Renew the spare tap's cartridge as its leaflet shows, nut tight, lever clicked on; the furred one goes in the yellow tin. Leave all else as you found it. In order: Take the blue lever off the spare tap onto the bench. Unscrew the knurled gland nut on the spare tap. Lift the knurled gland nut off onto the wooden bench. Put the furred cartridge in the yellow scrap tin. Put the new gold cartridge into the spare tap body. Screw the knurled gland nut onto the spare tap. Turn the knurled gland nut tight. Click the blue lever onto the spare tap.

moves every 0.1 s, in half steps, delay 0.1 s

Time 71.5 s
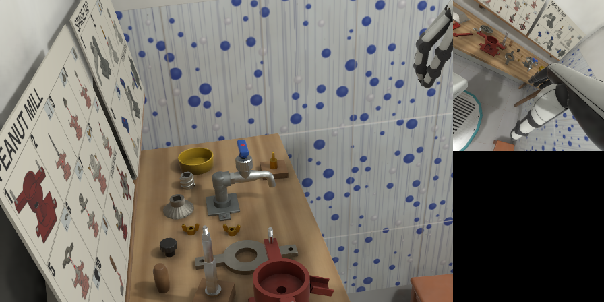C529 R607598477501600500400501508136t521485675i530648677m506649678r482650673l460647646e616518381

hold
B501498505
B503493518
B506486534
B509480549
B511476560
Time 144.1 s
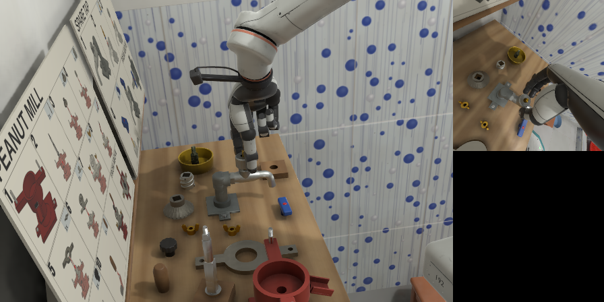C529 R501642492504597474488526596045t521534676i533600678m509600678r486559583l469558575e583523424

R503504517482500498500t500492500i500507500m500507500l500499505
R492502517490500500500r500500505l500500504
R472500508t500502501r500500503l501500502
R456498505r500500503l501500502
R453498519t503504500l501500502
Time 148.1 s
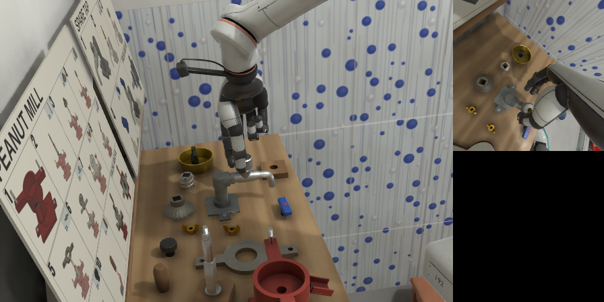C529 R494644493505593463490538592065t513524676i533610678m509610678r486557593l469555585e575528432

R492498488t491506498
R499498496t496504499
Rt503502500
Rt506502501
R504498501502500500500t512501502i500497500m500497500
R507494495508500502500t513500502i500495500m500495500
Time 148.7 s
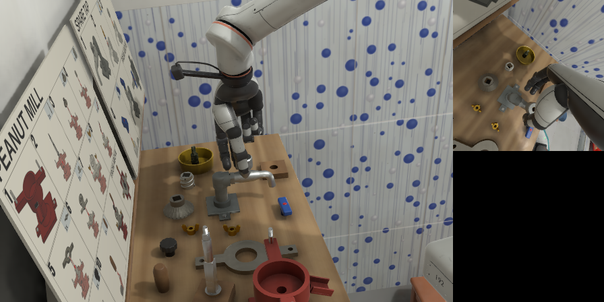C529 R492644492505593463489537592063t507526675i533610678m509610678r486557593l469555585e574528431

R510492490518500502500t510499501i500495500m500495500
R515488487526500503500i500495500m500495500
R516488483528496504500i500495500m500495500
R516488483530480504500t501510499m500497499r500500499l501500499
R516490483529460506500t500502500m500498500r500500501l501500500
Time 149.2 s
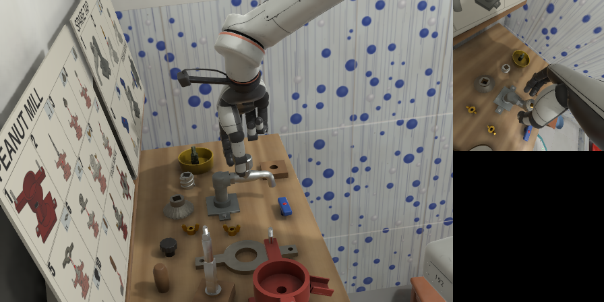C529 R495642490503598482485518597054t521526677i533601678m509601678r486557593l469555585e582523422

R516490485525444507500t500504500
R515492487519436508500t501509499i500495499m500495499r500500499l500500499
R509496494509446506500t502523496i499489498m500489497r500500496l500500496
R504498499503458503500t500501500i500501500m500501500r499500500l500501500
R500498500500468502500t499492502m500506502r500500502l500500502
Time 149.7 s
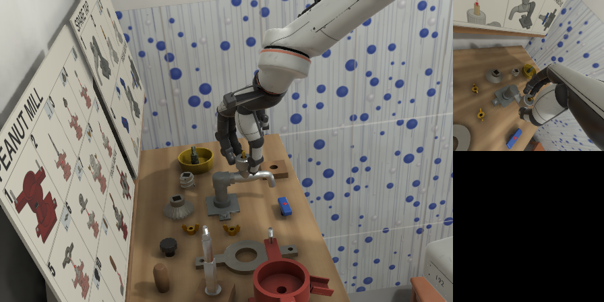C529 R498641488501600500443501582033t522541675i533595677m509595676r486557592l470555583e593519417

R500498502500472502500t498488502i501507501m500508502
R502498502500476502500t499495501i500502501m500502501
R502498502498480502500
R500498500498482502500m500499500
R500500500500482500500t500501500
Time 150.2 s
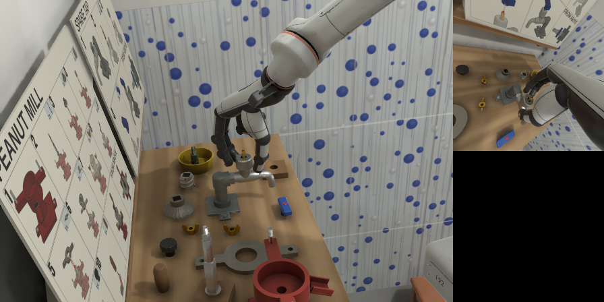C529 R498641488501600500423500564048t521532677i533601678m509601678r486557594l469555585e594519418

R502500500500480500500
R502498500498478502500
R500498500498476502500
R500498498500474500500
R500500498500476500500
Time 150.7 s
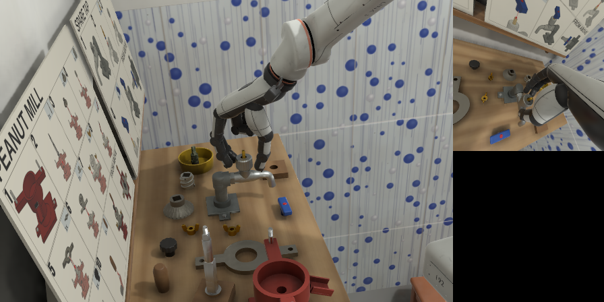C529 R498641489501600500412501548047t521532677i533600678m509601678r486557594l469555585e594519420

R500498500500480502500
hold
hold
hold
Rt500506500i500493500m500494500
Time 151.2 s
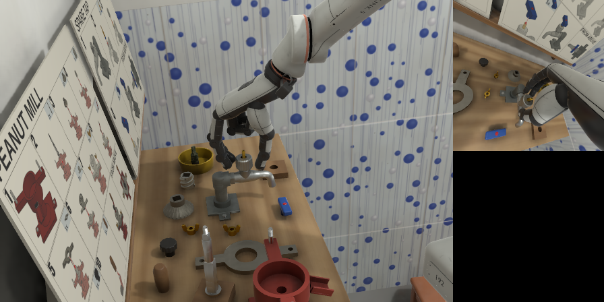C529 R498641489500600500406500535047t521532677i533600678m509601678r486557594l469555585e593520422

R502500498500502500500
Rt500506500i500493500m500494500
R500498498500502500500t500505500i500493500m500494500
R500498500500504500500t500505500i500493500m500494500
Rt500505499i500498499m500499499
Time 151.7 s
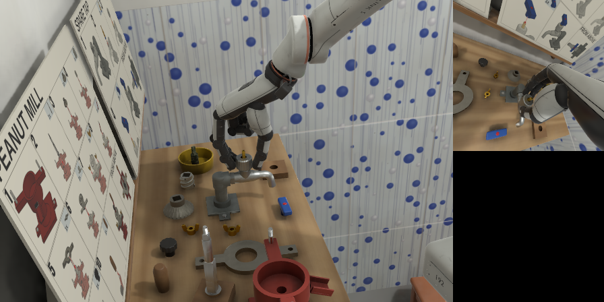C529 R498641489500600500407500537031t521540677i534591679m509592679r486557594l469555585e593520422

R502498498500502500500t500504499i500497499m500498499r500500499l501500499
R502500498500504500500t501508498i499495498m500497498r500500496l501501497
R500498498500508500500t501510497i499493498m500494498l501501496
R500498498500514498500i499493498r500500496l501501496
R500498498500520498500r500500496l501501496
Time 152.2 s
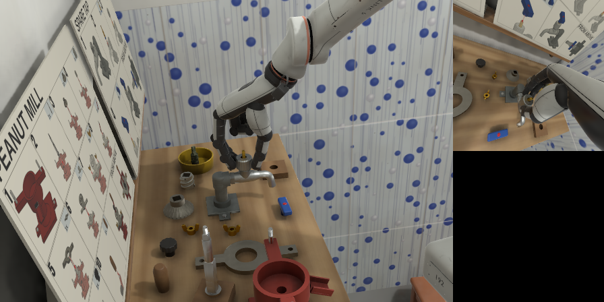C529 R498641489500600499409501542028t521542676i534590678m509592678r486557590l470556581e594520421

R502498498502524500500r500500496
R502498498502524500500t502509498r500501496l500501497
R502498498500522500500r500501496l500501497
R500498500500520500500
R500498498500520498500r499501496l500501497
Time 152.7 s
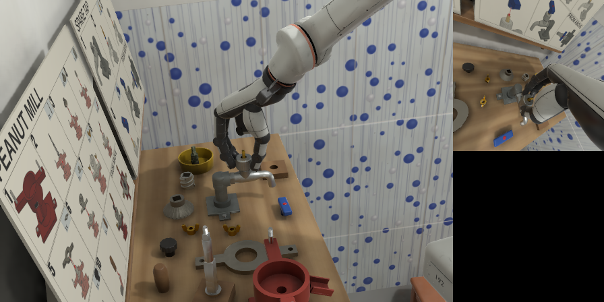C529 R498641489500600499420500560028t521542676i534590678m509592678r486558584l470558576e594519419

R502498498500522498500
R502498498500522500500r499501497l500501497
R502498498500524500500
R502498498500530498500t503509498r500502499
R502498498500538498500
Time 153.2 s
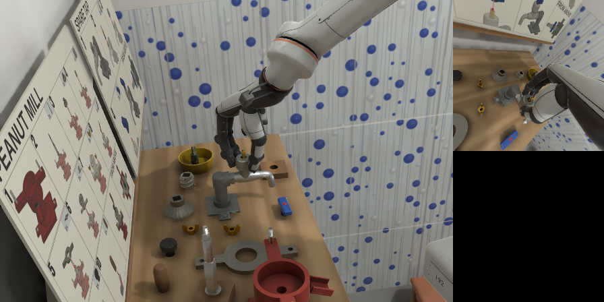C529 R498641489500600499437501578028t521542676i534590678m509592678r486559580l469559572e594519417

R502498498502546498500
R502498498502560498500
R502498498500576498500
R502498498500588498500
R500498498500594498500
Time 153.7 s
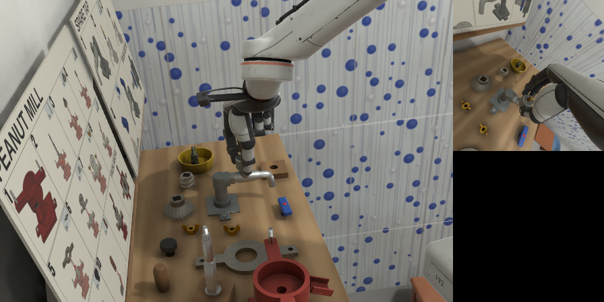C529 R498641489499600500485500599028t522541676i534590678m509591678r486560580l469559572e588520418

R500498498501598496500
R502500498499600496500
R502500498498600498500
R502500498498602498500
R502500498497602497500
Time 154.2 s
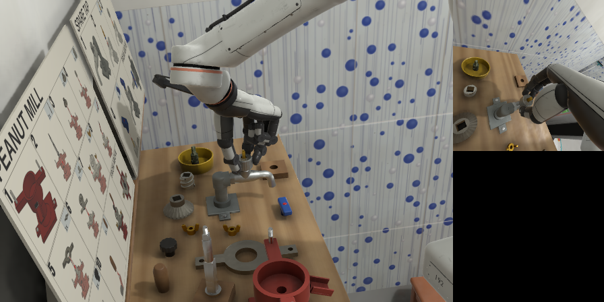C529 R498641489499600502577499564028t522540677i534589678m509590678r486560580l469559572e563533426

R502500498497600497500
R502500498496582499500
R502500498496562499500
R503500497498536502500
hold
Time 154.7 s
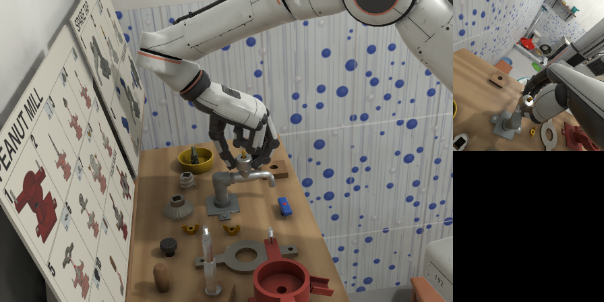C529 R498641489501600502600499503028t521541677i534589678m509590678r486560580l469559572e552544436

R503498497t502509498i499496499m500498499r499501499
R503498497498500500500t502508498i499497499
hold
Rt502510498i499496499
Rt502512497i499495499m499497499l500500501
R502498498498516500500t502524493i498489497m499491497r500500502l501499502
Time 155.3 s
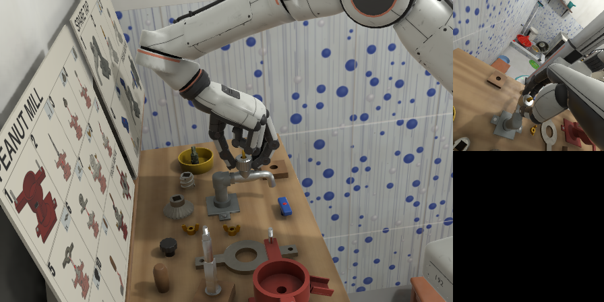C529 R498641489501600501600499501028t522540677i534589678m509590677r485561579l469559572e552545437

R502498498500536500500t504536487i497483494m499485494
R502500498500560500500t504539485i497481493m500485493r500500501l501500500
R505498497500580502500t505539485i497480493m500484493r500500499
R505498497498576502500m499485494r500501498
R503498497498560502500
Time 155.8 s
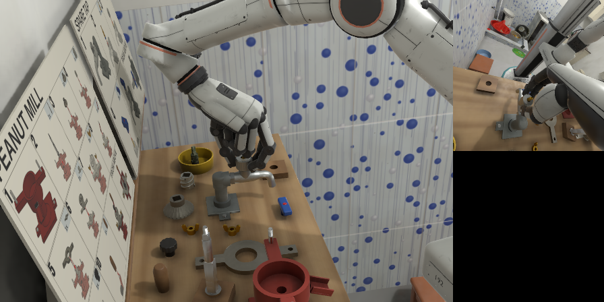C529 R498641489501600502592499461025t521542676i534588678m509589677r486561581l469559573e550551443

R503498497500534502500t506540485
hold
R503498497498502502500
hold
hold
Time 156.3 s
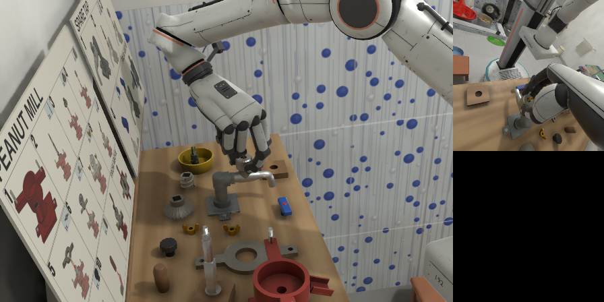C529 R498641489501600501577500437025t520542676i534588678m508589677r486561580l469559573e550553447

R503498497500514500500
R503498497500528500500
R503498497500534502500
R503498497500530502500
R503498497500518502500t508539485m500485494
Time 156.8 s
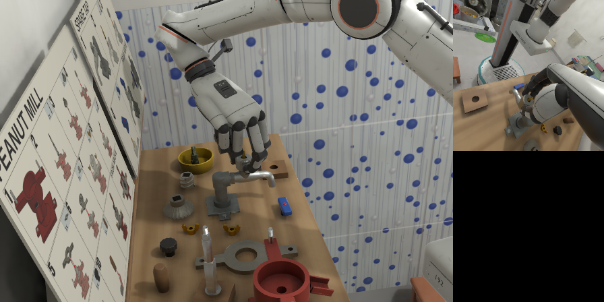C529 R498641489501600501566500425025t520542676i534588678m508589677r486561580l469559573e552553449

hold
hold
Rt505530490i497485495m500489496
R503498497500496500500t501511498i499495499m500496499
R503498497500478500500t500499500i500501500m500501500
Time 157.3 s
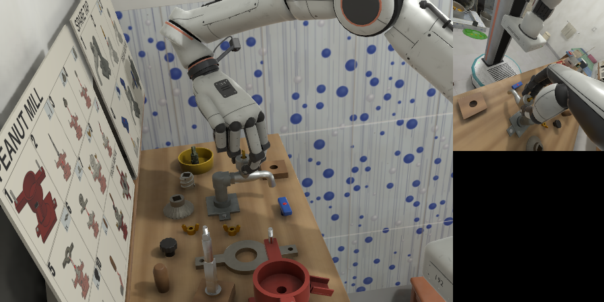C529 R498641489501600501560500420025t521542676i535588678m508589677r486561580l469559573e553552450

R503498497498456500500t500499500i500501500m500501500
R502500498498432500500t500499500i500502500m500502500
R500500498500410500500t499500500i500502500m500503500
R501498496502402500500t499496500i500507500m500506500r500499502l500499502
R501496496502400498500t500492499i499510500m500510500r500500505l501498505
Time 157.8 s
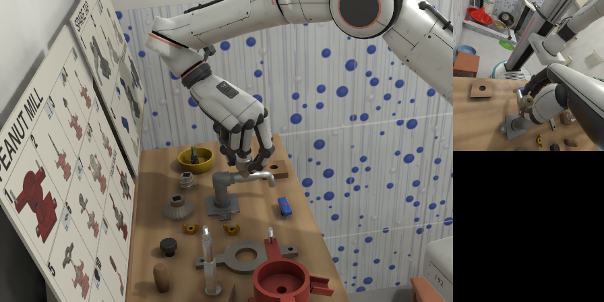C529 R498641489500600500594500467032t520538677i535591678m508592677r486561580l469559573e550548441

R500496498500398498500t501494500m500507501r500497508l500498504
R500496498500398498500r500499504l501498507
R502496498502398500500r500496506l501499506
R501496496502400500500t500501500r500498505l501499506
R501496496502398500500l501500503
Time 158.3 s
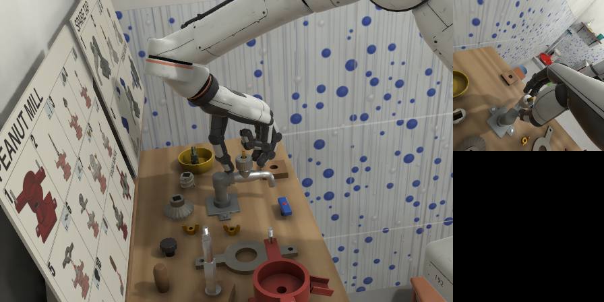C529 R498641489500600500587500550048t521531677i534600678m508600678r486558588l469556581e558536429

R501496496502400502500r500500503
R503496497502400502500
R503496497500402502500m501500500
R503496497500402502500r500501501
R502496498499406504500
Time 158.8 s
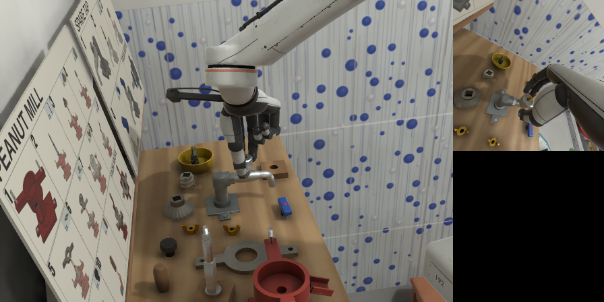C529 R498641489502600499500501600047t521532677i534600678m509600678r486556593l470556584e584521419

R502496498501420504500
R502496498501436504500
R500496498499448504500
R500496500499460504500
R502498500499468504500
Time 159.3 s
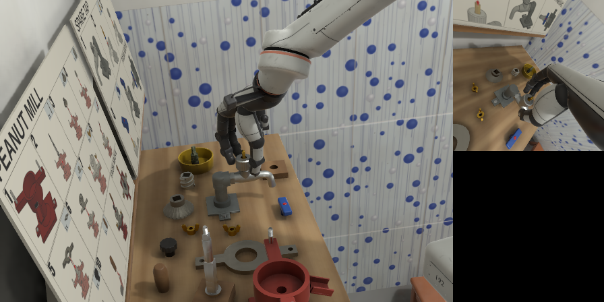C529 R498641488502600500442501582047t521532677i534600678m509600678r486557594l470556584e593519417

R502498500500472502500
R500496502500478502500
R500496500500480502500
R502498500500480502500
R502498500500480502500
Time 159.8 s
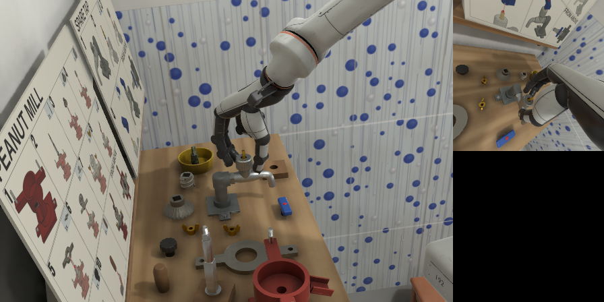C529 R498641488501600500423501564047t521532677i534600678m509600678r486557594l470556584e594519418

R500498500498480502500
R500498500498478500500
R500500498500474500500
R502500498500470502500
R502500498500464502500
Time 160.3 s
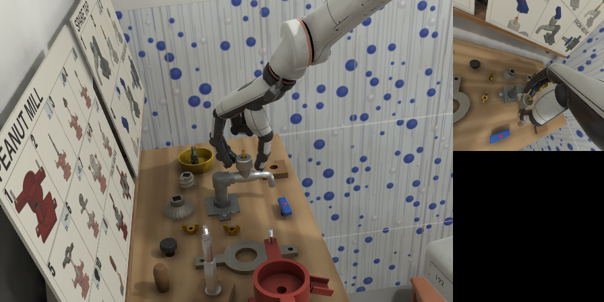C529 R498641489501600500411501547047t521532677i534600678m509600678r486557594l470556584e594519420

R500498500500458500500
R500498500498450500500
R500498500498442502500
R500500500498432502500
R502500498498420500500
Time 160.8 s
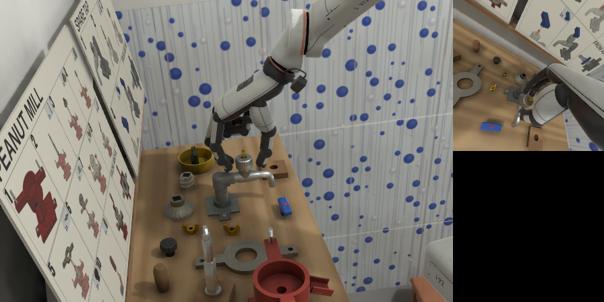C529 R498641489501600501400501505047t521532677i534600678m509600678r486557594l470556584e590521427

R502500500498408500500
R502500500496402499500
R504502501497412497500
R504502499497432497500
R502502498497456497500
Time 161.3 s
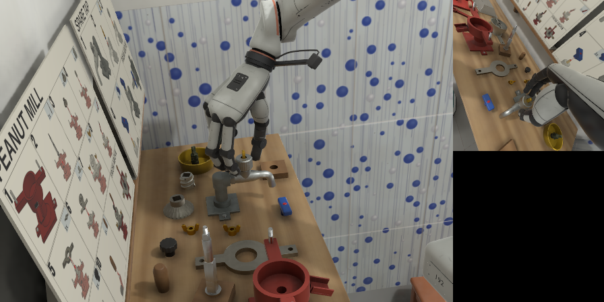C529 R498641489499600502428501430047t521532677i534600678m509600678r486557594l470556584e578531443

R502502498497482495500
hold
hold
hold
hold
